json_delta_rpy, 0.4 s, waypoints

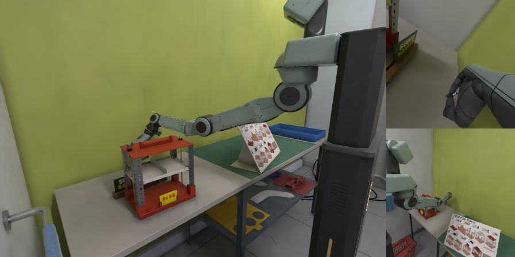R 818 253 69, 0 -1 -100, 40 92 -1, 3, tips 22 39 129, 24 69 131, 8 53 81, -14 50 72. Base. Camera -204 792 528, 70 -67 -24, -70 -72 -2

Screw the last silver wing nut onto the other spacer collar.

{"arm": {"position": {"x": 0.3, "y": 0.0, "z": 38.7}, "rotation": {"roll": 0.0, "pitch": 0.1, "yaw": 0.0}, "grip": 0.00, "thumb": {"thumb_x": 0.1, "thumb_y": 1.5, "thumb_z": -0.6}, "index": {"index_x": 0.4, "index_y": -2.1, "index_z": -0.8}, "middle": {"middle_x": 0.0, "middle_y": 0.1, "middle_z": 0.2}, "ring": {"ring_x": 0.0, "ring_y": 0.0, "ring_z": 1.0}}, "base": {"forward": 0.1, "left": 0.0, "turn_left": 0.0}}
